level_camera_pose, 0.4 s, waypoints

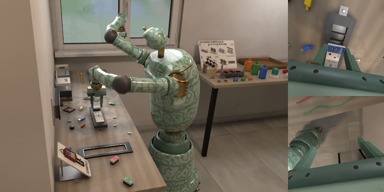R -160 494 2078, 0 100 0, -29 0 96, 110. L -253 722 1475, 0 100 0, 96 0 29, 44. Base. Camera 789, 2 40 92, 100 -5 0
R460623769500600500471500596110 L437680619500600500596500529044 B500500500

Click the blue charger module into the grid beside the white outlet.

L437681618499600500596501529034
